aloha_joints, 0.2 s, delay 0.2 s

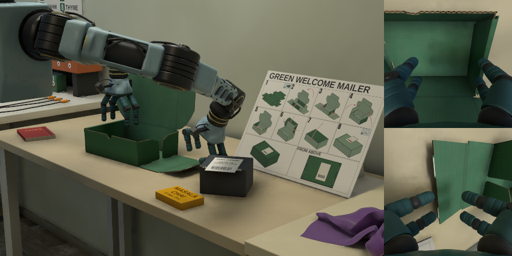R joints 69 54 -92 78 113 -63 -83, 502 -234 41, -5 50 -86, -9 86 50, 36, tips 19 -26 111, 19 26 111, -19 26 111, -19 -26 111. L joints 93 30 -107 98 90 -74 -17, 461 89 107, 0 1 -100, -9 100 1, 95, tips 19 55 131, 19 -56 131, -19 -55 131, -19 56 131. Torso joints 721. Base. Camera -624 -1462 524, 65 72 -23, 74 -67 -1
[1.620, 0.517, -1.873, 1.709, 1.572, -1.300, -0.292, 0.85, 0.019, 0.055, 0.131, 0.019, -0.056, 0.131, -0.019, -0.055, 0.131, -0.019, 0.056, 0.131, 1.211, 0.938, -1.599, 1.358, 1.981, -1.093, -1.453, 0.32, 0.019, -0.026, 0.111, 0.019, 0.026, 0.111, -0.019, 0.026, 0.111, -0.019, -0.026, 0.111, 0.721, 0.000, 0.000, 0.000]

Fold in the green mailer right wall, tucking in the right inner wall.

[1.480, 0.440, -1.923, 1.594, 1.466, -1.187, -0.287, 0.85, 0.019, 0.056, 0.131, 0.019, -0.056, 0.131, -0.019, -0.056, 0.131, -0.019, 0.055, 0.131, 1.211, 0.939, -1.605, 1.359, 1.982, -1.083, -1.456, 0.32, 0.019, -0.027, 0.111, 0.019, 0.026, 0.111, -0.019, 0.026, 0.111, -0.019, -0.026, 0.111, 0.720, 0.000, 0.000, 0.000]
